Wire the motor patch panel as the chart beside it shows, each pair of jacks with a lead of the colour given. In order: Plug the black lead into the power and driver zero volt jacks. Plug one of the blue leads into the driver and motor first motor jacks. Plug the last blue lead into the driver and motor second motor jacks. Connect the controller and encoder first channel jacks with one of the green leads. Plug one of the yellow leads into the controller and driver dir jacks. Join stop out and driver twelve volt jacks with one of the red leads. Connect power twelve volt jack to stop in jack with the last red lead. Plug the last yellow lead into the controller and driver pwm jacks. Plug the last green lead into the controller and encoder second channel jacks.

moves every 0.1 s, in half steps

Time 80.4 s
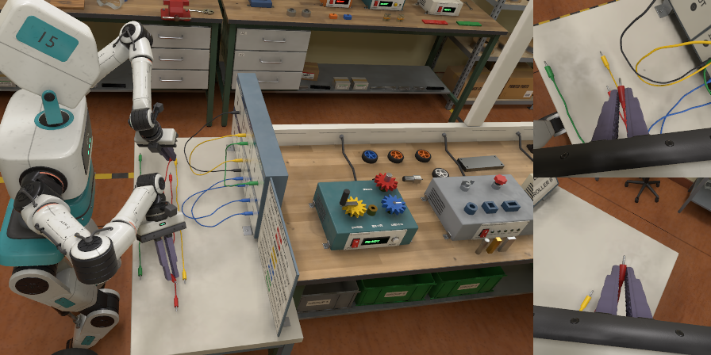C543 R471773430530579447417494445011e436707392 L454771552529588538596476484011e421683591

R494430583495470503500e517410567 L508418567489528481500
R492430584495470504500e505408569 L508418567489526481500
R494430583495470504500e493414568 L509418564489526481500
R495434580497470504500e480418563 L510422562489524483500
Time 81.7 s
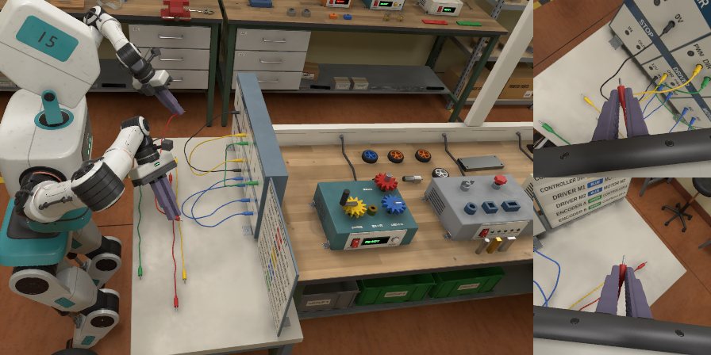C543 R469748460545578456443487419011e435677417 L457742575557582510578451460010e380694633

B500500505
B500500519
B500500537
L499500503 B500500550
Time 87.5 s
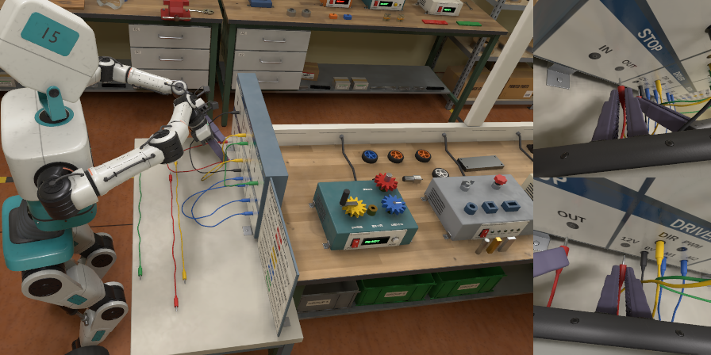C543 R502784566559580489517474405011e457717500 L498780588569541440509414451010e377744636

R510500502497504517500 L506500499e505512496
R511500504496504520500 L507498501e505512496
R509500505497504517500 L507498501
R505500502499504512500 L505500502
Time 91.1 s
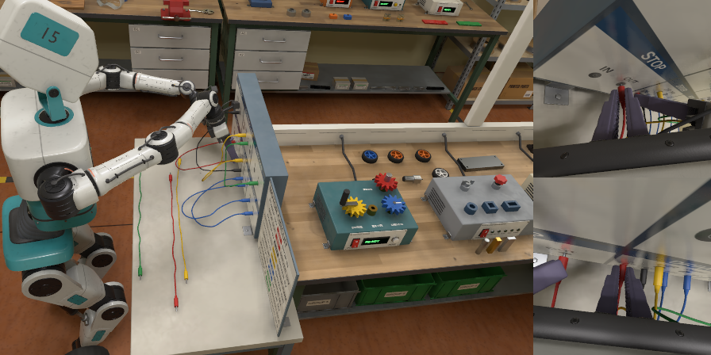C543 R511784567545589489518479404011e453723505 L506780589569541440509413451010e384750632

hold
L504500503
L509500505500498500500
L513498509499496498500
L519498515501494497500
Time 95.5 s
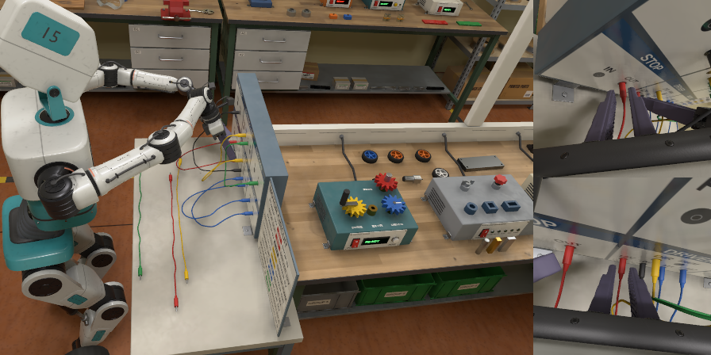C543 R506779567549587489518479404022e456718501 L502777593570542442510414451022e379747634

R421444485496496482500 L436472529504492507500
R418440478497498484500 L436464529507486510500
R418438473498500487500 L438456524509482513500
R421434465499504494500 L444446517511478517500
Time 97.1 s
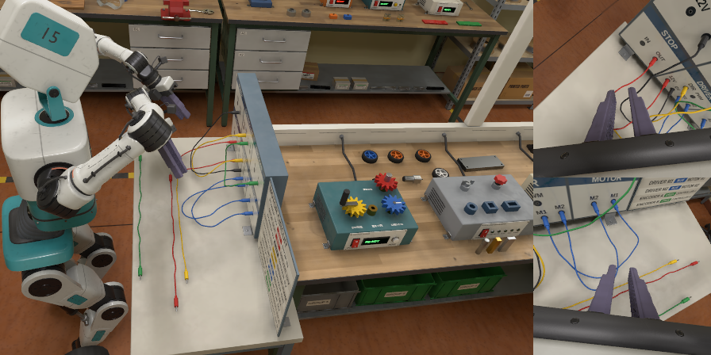C543 R467757509552578465463483409022e453678466 L460760593560580505573448457022e365718640

R500528391504538498500e510498435 L470518470510480515500
R498528392505538497500 L468520471510480515500
R498528392505538496500 L469522468510478515500e565472473
R501530393505538496500 L477522462510476515500e580468459
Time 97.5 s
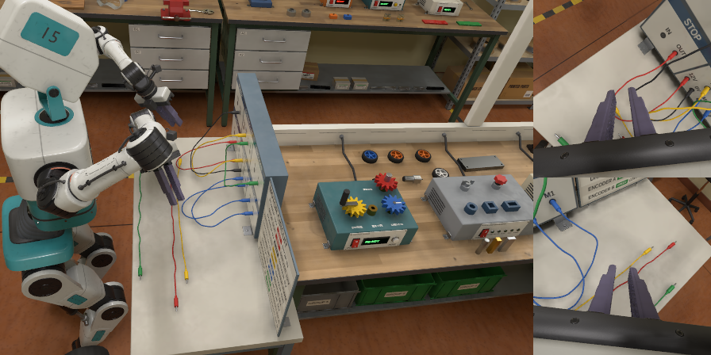C543 R467763485542578454438488422022e456679450 L453764586549585520585459466022e379713635

R506532394505536497500 L485528456511476517500
R509536395504536498500 L494534452513474518500
R512538398503534496500 L500540445512472521500e604476413
R515538399503534496500 L504542440512472521500e594466400
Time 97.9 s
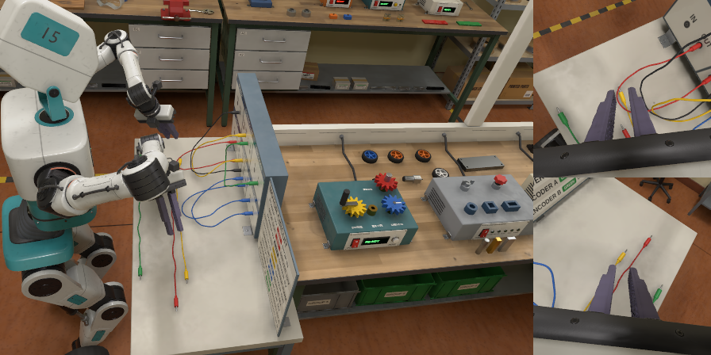C543 R469771462531579447419493442022e456685430 L451771575531588537595475482022e401707620

R514538397505534496500e488554399 L504540440514472520500e582464391
R515538399505534496500e478560397 L503540438511472519500e571470385
R516540401505532496500e469574397 L503540438511474519500e560490386
R514536406505532496500e463594398 L503538443511474519500e550502389
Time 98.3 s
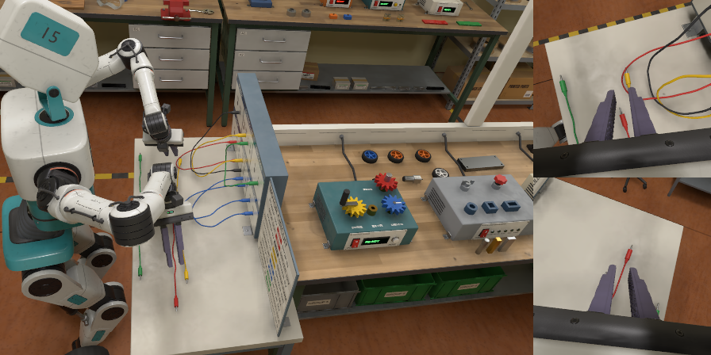C543 R472780439518581444406497465022e451699407 L452780562508586551600490501022e417702594

R512534412503530496500e459600411 L502534445511476517500e539514398
R511526432501522497500e464578440 L504526458508482512500
R507514456501514497500e473548467 L501518475505490506500
R506504479e486522485 L501508488501496502500
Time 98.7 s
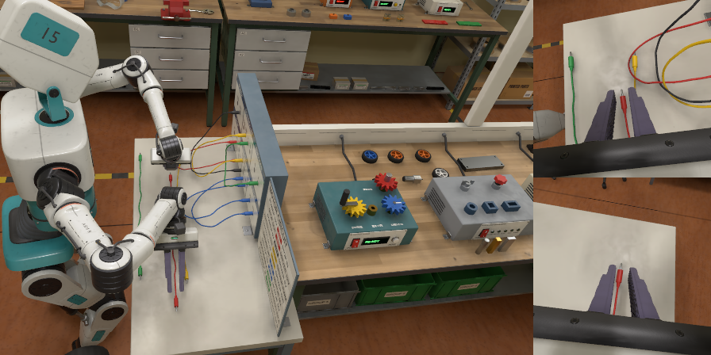C543 R474786424509582444402499482022e443716392 L452786553491582557599500516022e424706577

Re496506497
hold
L500500500500500500500
hold
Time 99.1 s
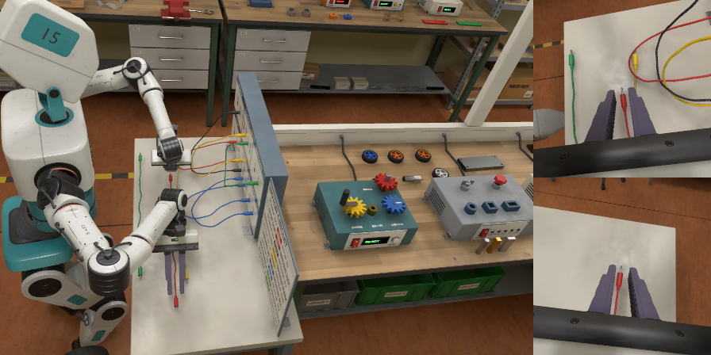C543 R474786423510582444402500482022e442717392 L452786552491582557599500516022e424706576

R500504500 L500504500
R501522502 L498524501
R501542502500502500500e513512509 L498544501
R501556502e516518510 L501556502
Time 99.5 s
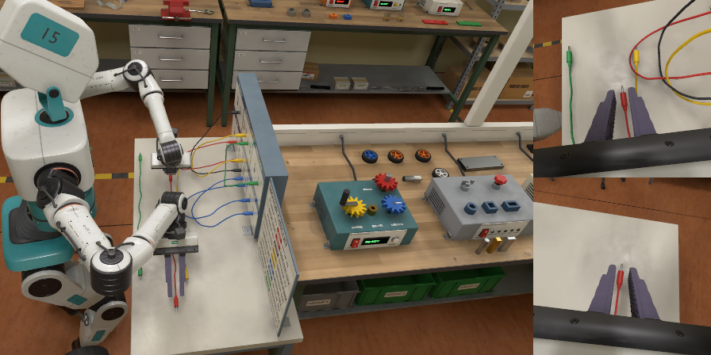C543 R474791424509582443401500483022e444718393 L452791552491582557599500516022e425709576

R499560503e513520509 L501558502500498500500
R499540503e507518505 L500540500
R501518502e503512501 L500518500
Re499506498
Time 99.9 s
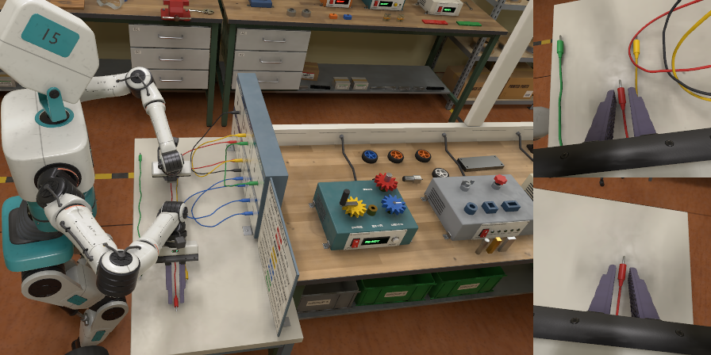C543 R474800424509582443401500483021e446722394 L452799553490582557598500517022e426714575

L500508500
hold
R500504500500500500479 L500504500498500501478
hold
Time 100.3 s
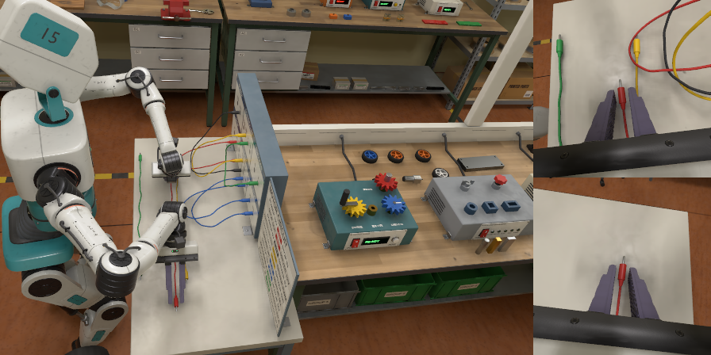C543 R474800424510582443401500483022e446722394 L452800553490582557598500517022e426714575

R500504500501500502500
hold
hold
hold
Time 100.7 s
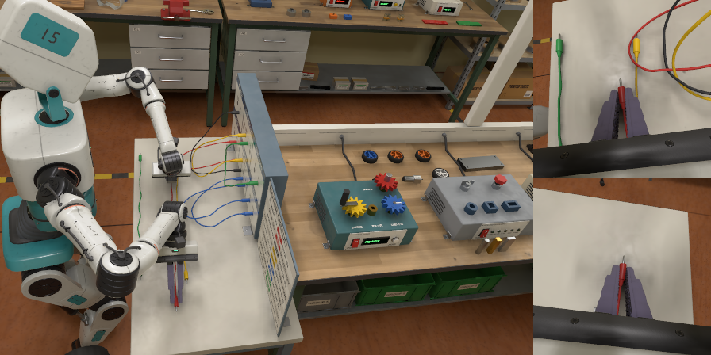C543 R474800424509582443401500483011e446722394 L452800552490582556598500517011e426714575

hold
hold
R500486500 L500488500
R499468503 L500468500500502500500
R497444513 L498444510498506496500
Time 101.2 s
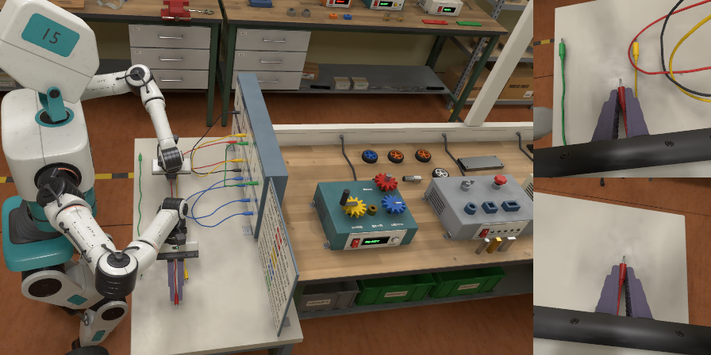C543 R474795425509582444401500483011e445722393 L452795553491582556599499516011e425712576

R496430524 L499430521496510493500
R493432539 L501432538492516488500
R493440555500496500500 L501442551488524486500
R495446572503490496500 L504450554488528486500
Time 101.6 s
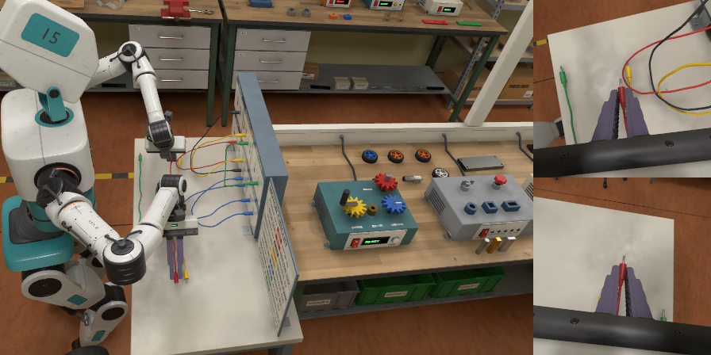C543 R473781435511583445402501481011e449715398 L452781562508586550600490501011e418700590

R496450582508484494500e531450549 L509456549491526487500
R498456592513476494500e524436553 L515462544493526486500
R500458600515470490500e518434554 L518466542491526487500
R500458605517468489500e507430559 L520466541491526487500
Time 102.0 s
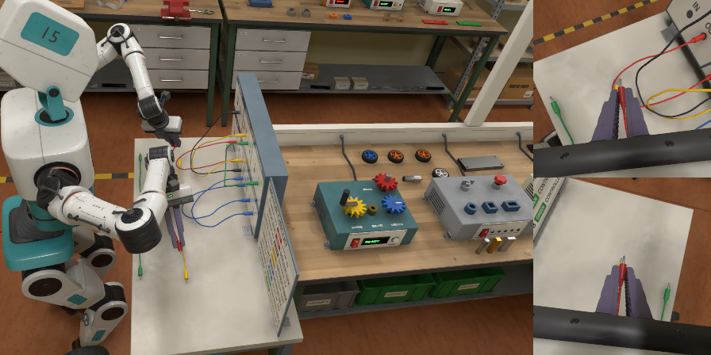C543 R472770456527586456408510462011e455702410 L456773572527587540596479482011e406694607

R501458606517468489500e502438555 L520466541491528487500
R500458605515468490500e504454549 L519464539494528487500
R501458606516468492500e503462547 L519464539494528487500
R501456606518468491500 L519466539491526487500
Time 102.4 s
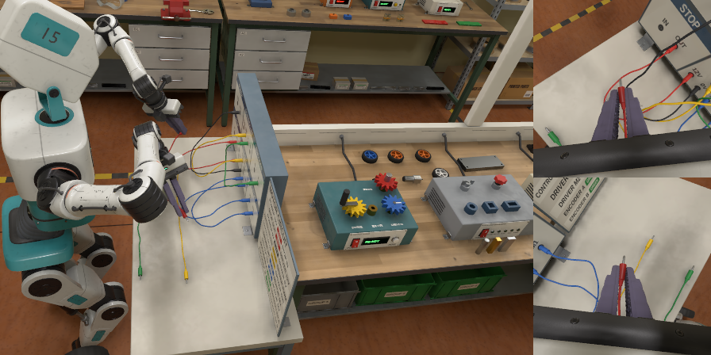C543 R473761480542587475421522443011e456690422 L461765580543586527587468463011e391695621

R499456607517466489500 L519466539491526487500
R499456607517466489500 L519466538491528487500
R502458608517468489500e501476542 L519470535491528487500
R506462608517468489500e499480543 L521478530491526487500
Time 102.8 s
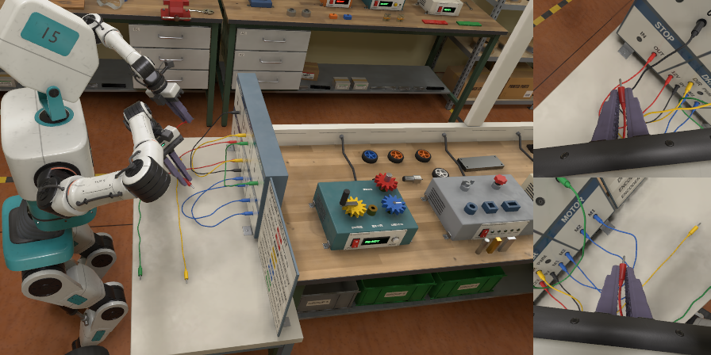C543 R473751504553585497439536429011e457685433 L465758588556582511574457448011e375701633

R512464610515468490500e510498539 L524484526493526486500
R518468609515468490500 L526494521493526486500
R523472611517468489500 L526500516492526488500
R523472611516468488500 L526502516492526488500
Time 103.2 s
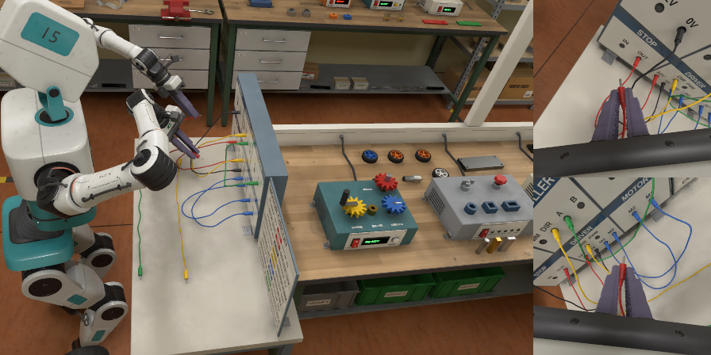C543 R477744529557580520461548421011e459685442 L470757593564577494558447438011e365709638

R522472612517468489500 L526502516491528487500
R522472612517468489500 L526500516491528487500
R521472610517468489500 L528500515493526486500
R521470610517470489500e508512534 L525502514493526486500
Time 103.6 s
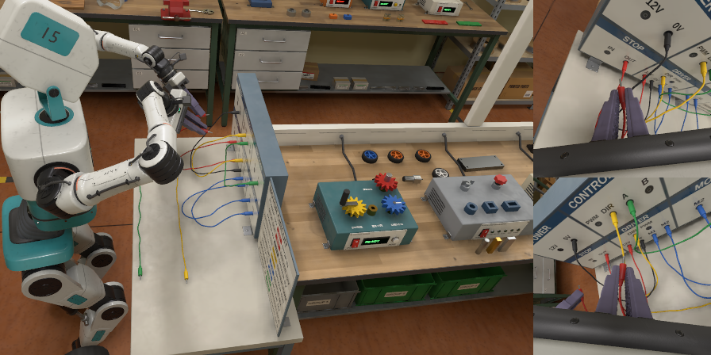C543 R481737553555572543484559421011e462688451 L476757596568569475538438432011e361716640

R521470610517470489500 L525500514491526487500
R518472609516468488500 L524502517492526488500
R521476606516470488500 L526506516494524487500
R523490598513476491500 L529518513495520489500
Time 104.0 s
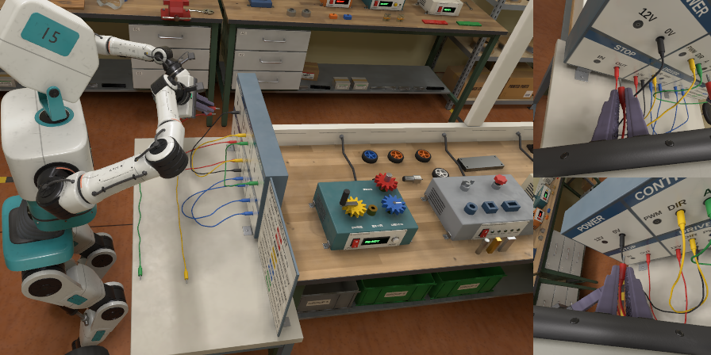C543 R485732577549562562506568427011e464692460 L482758600568561458519431430011e362722641

R525506588511482495500 L530534512496514491500e528524498
R529526577507490496500 L535554512497508495500e531524496
R531542567 L538566510e537526493
R530548561 L539572507502500499500e540524491
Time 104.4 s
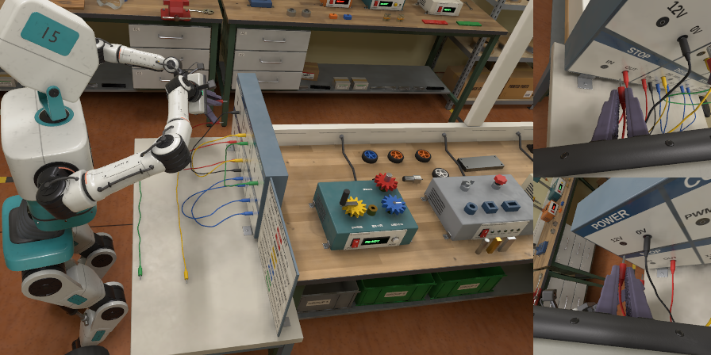C543 R491738594546559567512570430011e465698473 L490770602567558453513429431011e369728640

R528546553 L535566507e539528490
R523534538 L525550506e525524492
R516524523 L515532504
R508512512 L507514501
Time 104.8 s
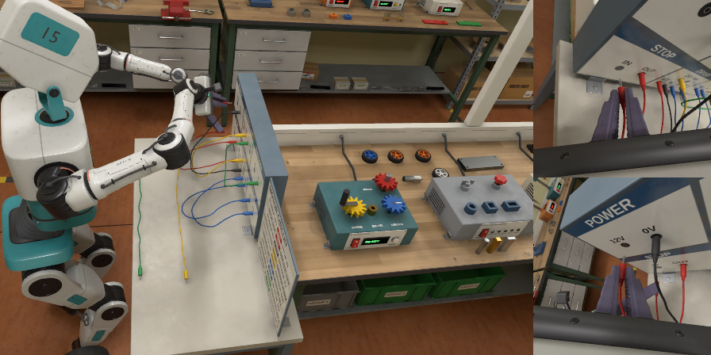C543 R495745602546558567513570430011e464704482 L495780603567558453513429431011e375733638

hold
L500500500
hold
hold
hold
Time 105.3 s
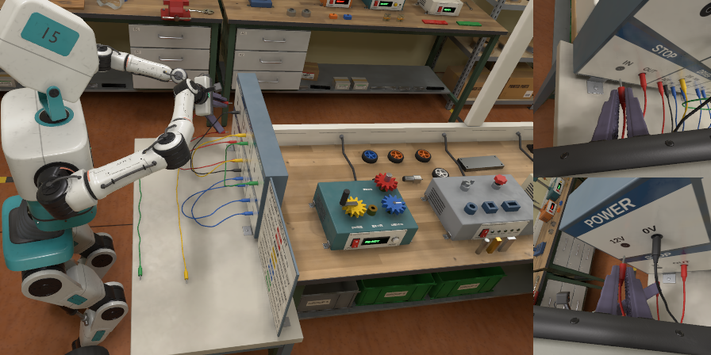C543 R496745602546558567512570430011e464704482 L495780603567558454513429430011e375733638

R516500501 L516498501
R530500503 L530498501
R531500505 L529500504
R522500505 L522500505
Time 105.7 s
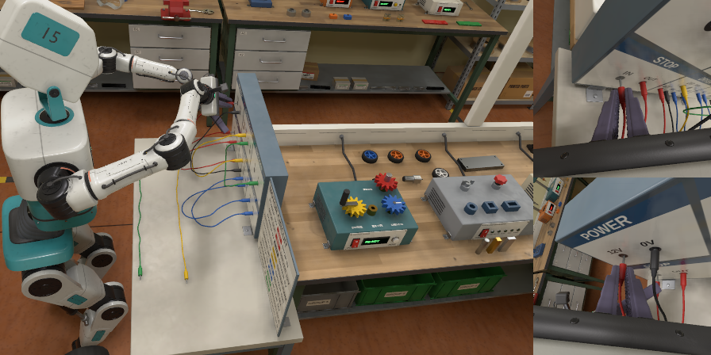C543 R501744603546558567512571430011e464706483 L501780603567558453513429430011e380733636

R520500504 L518498505
R524502499499502498500 L523498506
R536506496499504498500 L528498511500496496500
R544508490498506496500 L528498515500494496500
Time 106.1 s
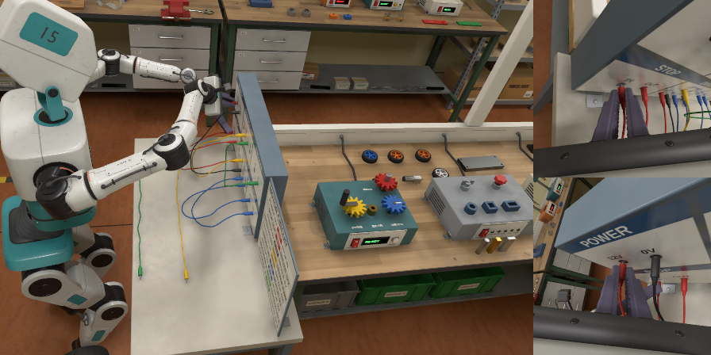C543 R503744604545558568513571430011e464707484 L503780603566558452512429431011e384734634

R552510488498510496500 L528498517502492495500
R556512486 L532498520
R554512482 L528498515502492495500
R550510484 L525498514
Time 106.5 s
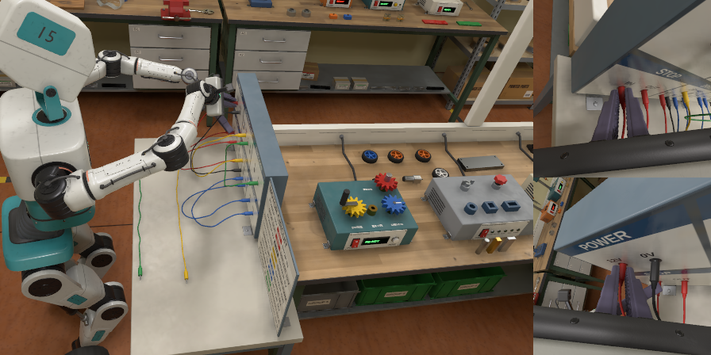C543 R504744604545558568514571431011e464708484 L505780604567558453512429431011e386735633

R530506489496508497500 L513498509501494497500
R512502497499504498500 L502498504502498499500
R507502496 L501498502
R506502499 L502498504
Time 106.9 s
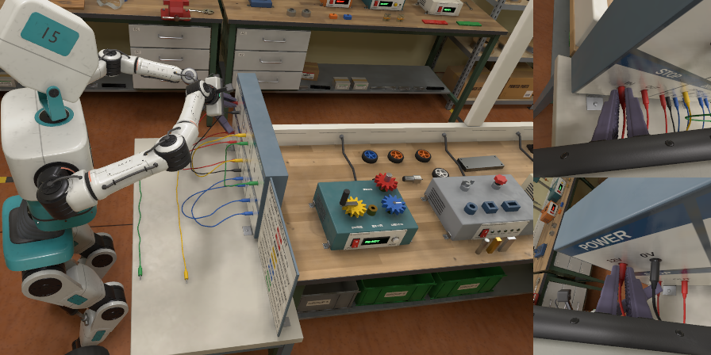C543 R504744604545558568513571431011e464708483 L505780604567558453513430430011e385734634

hold
hold
R500502500500500500500
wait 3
R500502500500500500511 L502498504499498498511
hold
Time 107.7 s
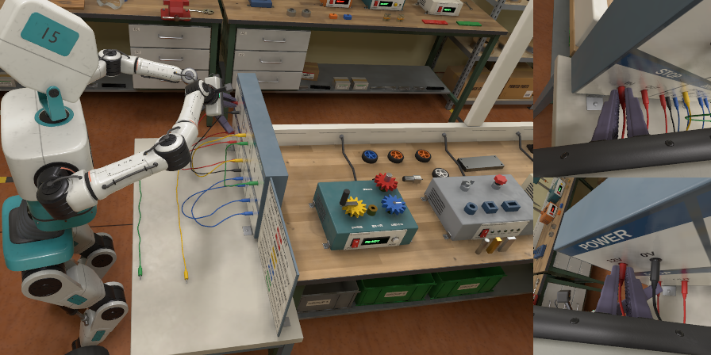C543 R504744604546558568513571431011e464707484 L505780604567558453513429430011e385735634

hold
L499500503500500500500
hold
L501500497
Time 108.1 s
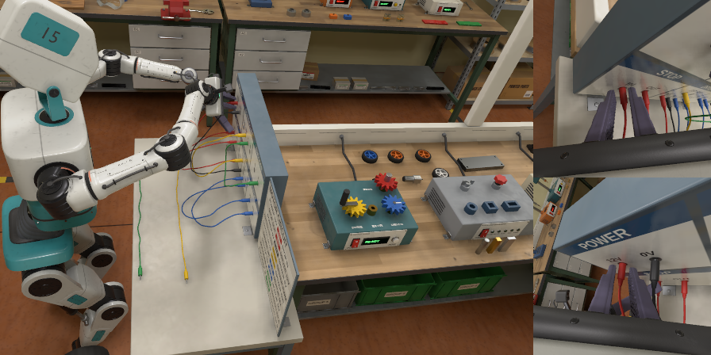C543 R504745604546558568513571431022e464708484 L505780604567558453513429431022e384735634

R502498499
R500496496 L496496500
R497492488498502501500 L487492504
R483486470496504502500 L470484511501496502500
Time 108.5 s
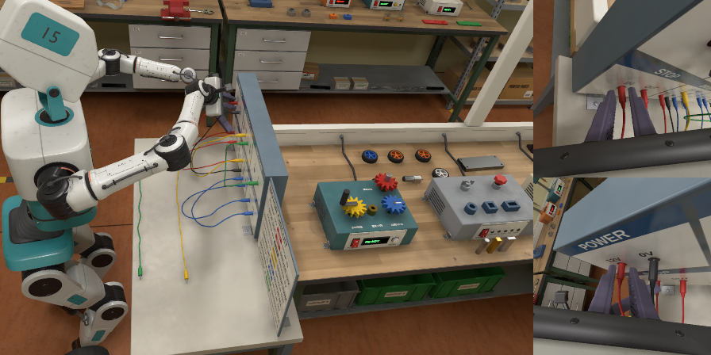C543 R504744603546558567513570430022e464707483 L504779604567558453513429431022e383734635

R471482450496508502500 L453474514502492504500
R462486427493516504500 L439466512506486508500
R460496410488522508500 L430464508508480512500
R460502400486528512500 L427466505509474513500
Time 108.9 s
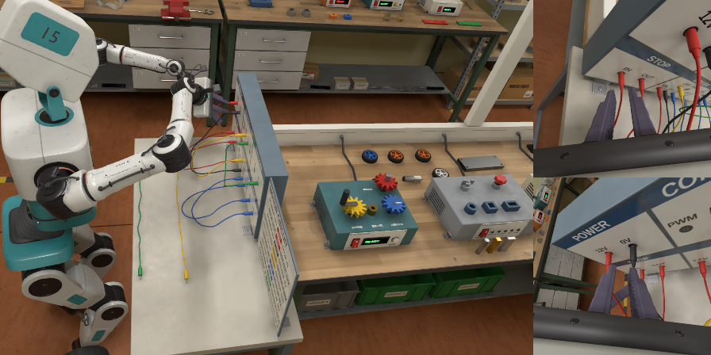C543 R496741588551563559503567426022e465699473 L491772607569563463524433430022e370726640

R460506397486530512500 L426468503510472515500
R460506397485530510500 L426468503508472516500
R460508395483530511500 L428468502508472516500
R460508395483530511500 L426468503510472515500e459468498
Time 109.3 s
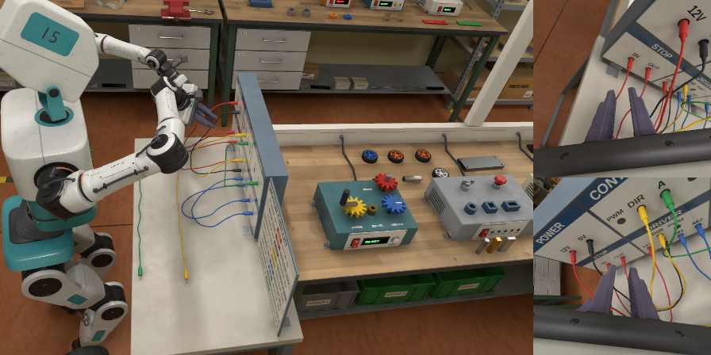C543 R487743565557572539480559421022e463692465 L474765608567572483546442433022e357718641

R460506395483530511500e485466474 L426468503510470515500e467472496
R458504396484532512500e483468475 L424468504510470515500
R458506396484532512500e486474476 L424466504511470517500
R459506398483530511500 L426468503509472518500
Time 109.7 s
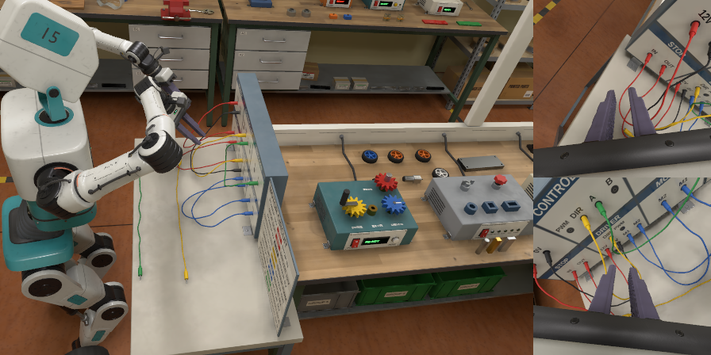C543 R478744542557580518458547423022e460685458 L457757609561579504566452442022e350713640

R460504404485528510500 L432470502508474516500
R467504425488522508500 L445476502506480513500
R478502451492514506500 L462484501504486509500
R489502474494508505500 L480492501503492505500
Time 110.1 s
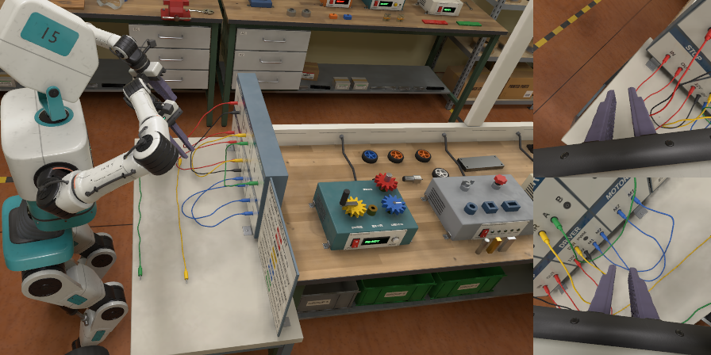C543 R471744525555584503444539427022e459683453 L445752609553583517578461451022e348709640

R496502491496504502500
hold
hold
hold
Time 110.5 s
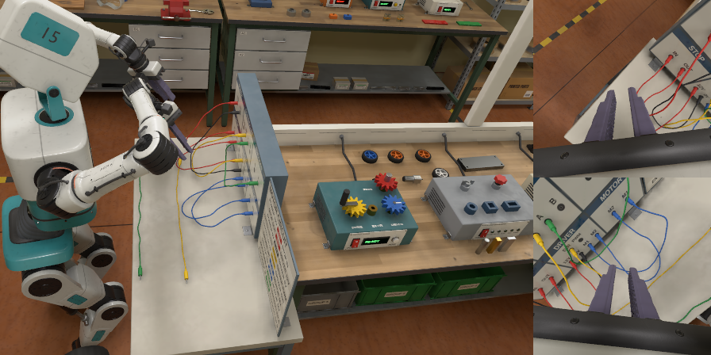C543 R470745524554584500442537427022e459682453 L445751609552584518579462452022e349709640

hold
hold
R501500502
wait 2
R501500502 L498500501 B501500499
B501500491
B500500475
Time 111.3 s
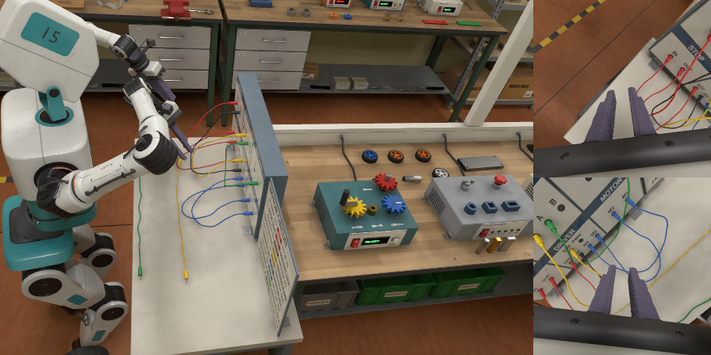C543 R471745524554584500442537428022e458682453 L446751609552584517578462451022e350709640

R501500497 L502500499 B499500458
R500500496 L503500496 B500500448
B500500447
B500500456
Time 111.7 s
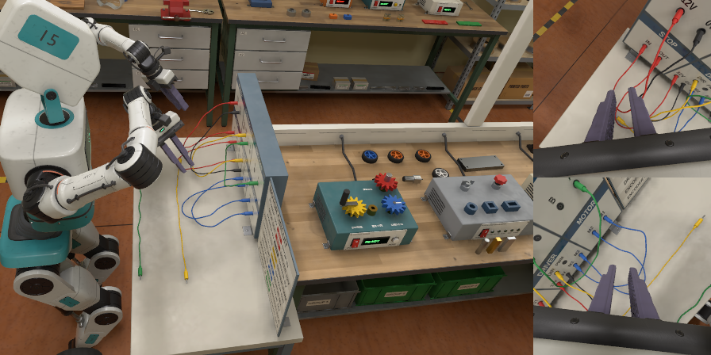C543 R472745507553584492432537437022e450683439 L460752595554584510570462440022e370709640

B500500471
L496500502500500500500
R499500503 L497500504
hold
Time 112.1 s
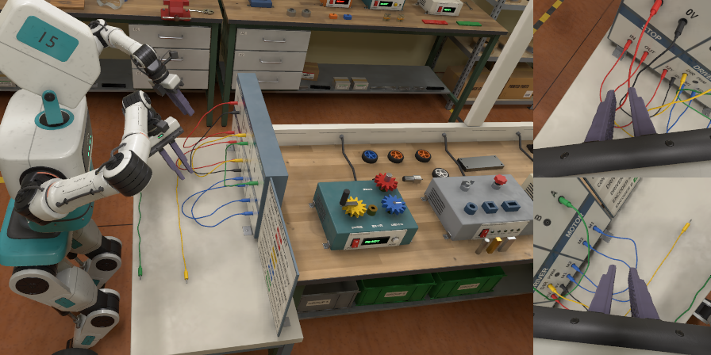C543 R472745501553584489429537441022e446683434 L464752590554584507567462437022e377709639

hold
hold
R502508486498502501500 L497504495501496502500
R503518470497506504500 L492508488504490503500
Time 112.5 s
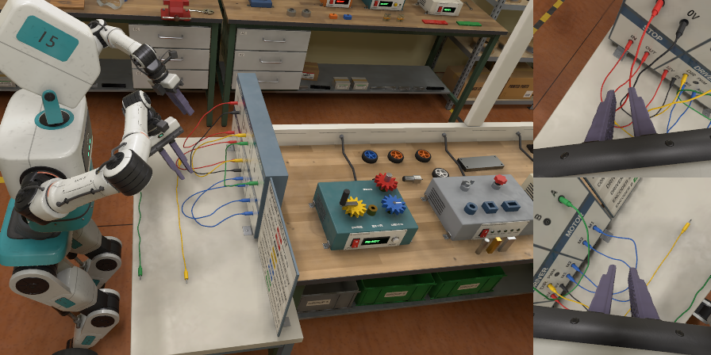C543 R472745501553584488428537441022e446683434 L464752590554584508568462437022e378709639

R504532445494510505500 L487514478505482506500
R506544426492512506500 L481520471507474510500
R507550414491514509500 L479522466508470512500
R507552410489516510500 L478522464510470511500
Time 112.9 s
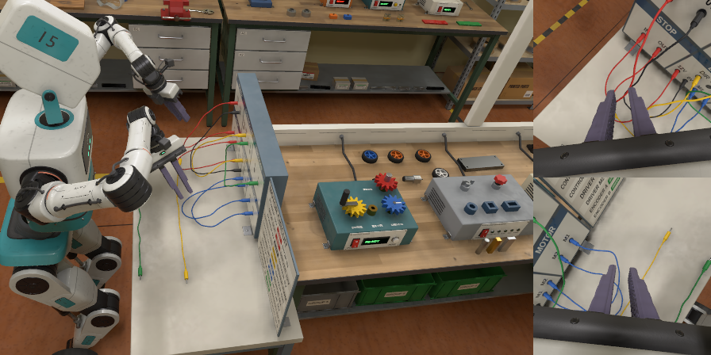C543 R473754485547586479421530446022e447688425 L460756584546586522581470449022e389701633

R506552408489516510500e497528448 L475522463510470511500
R507552410488514508500e492526448 L475524463508468512500
R507552410488514508500 L473524464508468512500
R507552410489516510500 L473522464510468511500
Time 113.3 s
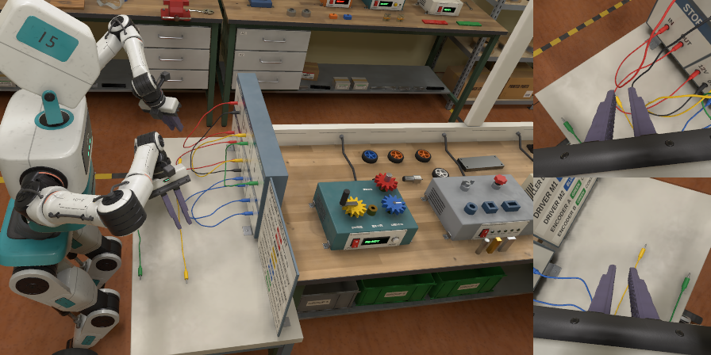C543 R475766465538587467414520453022e446695413 L455761576531587538593480469022e405693620

R507550410489516510500 L475522463510470511500e560476431
R507550410488516508500 L474522461507470510500e552480430
R506550417490516507500 L474524461507470510500e547482428
R505548428490516507500 L478530460508470512500e544484421
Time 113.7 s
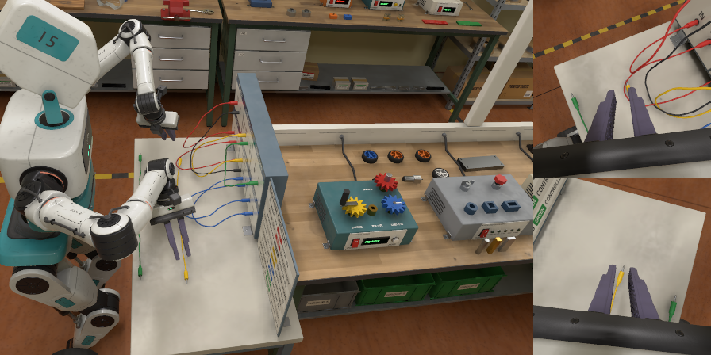C543 R476778445527586457408511463022e443703403 L449766568514586549599489491022e417688604

R507538459488516508500 L485542456508474512500e546500422
R507530492490516507500 L492556453507476510500
R508522525490518507500 L498568454504480509500
R507516541492518506500 L502568454504484507500
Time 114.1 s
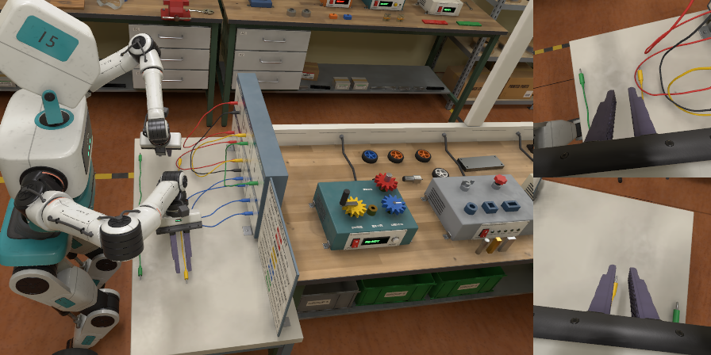C543 R478785442515584447403502476022e449706409 L447778558497583556600497509022e429693587

R505510538495512503500 L503554465503488505500
R503506523496506502500 L502536477502492504500
R500502513498504501500 L501516488
L501504497
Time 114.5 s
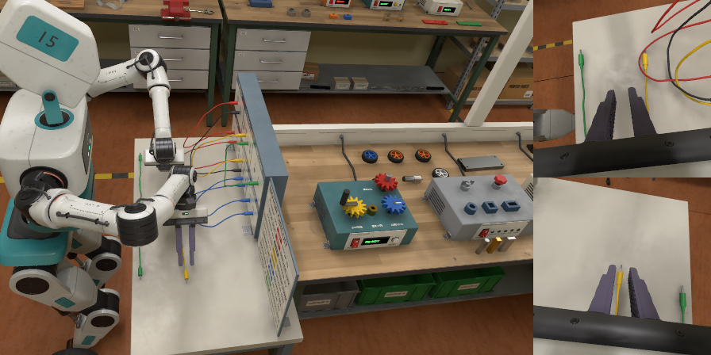C543 R478787448510582443402500482022e454707418 L447786552490582557599500516022e434699579

hold
hold
R502522499
R501544497
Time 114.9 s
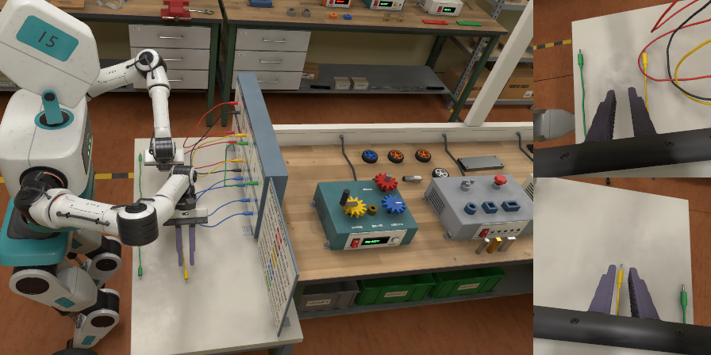C543 R478788448510582444402500482022e454708418 L447786552491582557599500516022e434699579

R501556497500498500500
R499558498
R499540498
R500520500e503502505
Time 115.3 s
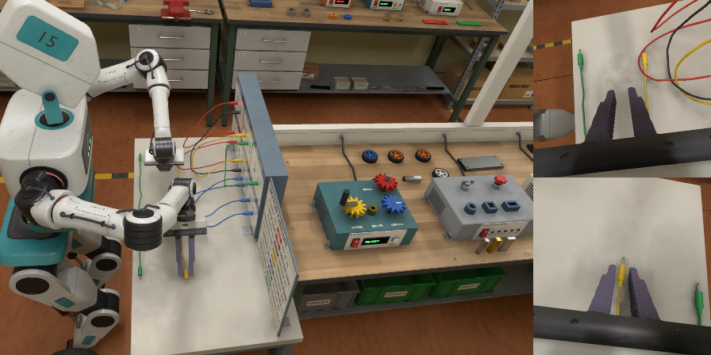C543 R478800447510582443402500482022e456713419 L447786552491582557599500516022e434699579

hold
hold
hold
R498504501500500500478
